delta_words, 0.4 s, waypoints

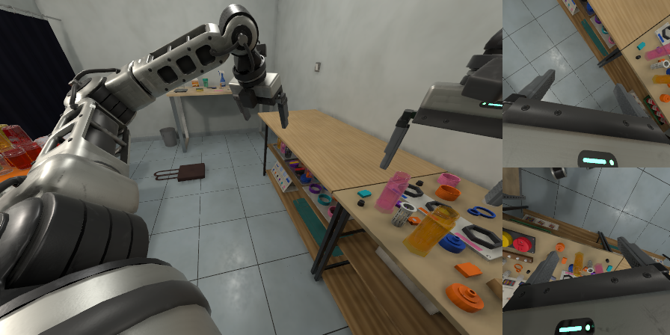R 276 148 204, 0 100 0, -71 0 70, 110. L 37 142 461, 29 86 41, 82 0 -57, 110. Base. Head 44 33. Camera 1274, 0 55 84, 100 0 0

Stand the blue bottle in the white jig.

R right 1 down 1 away 2 tipaway 0 L right 1 down 1 away 2 tipaway 0 B579500496
